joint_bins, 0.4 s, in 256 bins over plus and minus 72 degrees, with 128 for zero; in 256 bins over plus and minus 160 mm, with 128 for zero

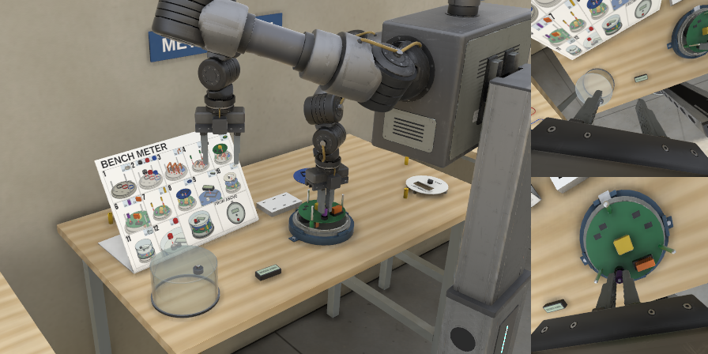R joints 77 -9 -118 97 -66 -16 36, 352 27 93, 0 0 -100, -33 -94 0, 13. L joints 120 48 -128 125 -67 8 -63, 431 340 317, 0 0 -100, -71 -71 0, 60. Torso joints 925. Base. Camera -520 1221 893, 61 -66 -43, -73 -68 1

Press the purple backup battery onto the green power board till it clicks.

126 128 127 126 129 127 126 0 128 128 128 128 128 128 128 139 128 128 128 128
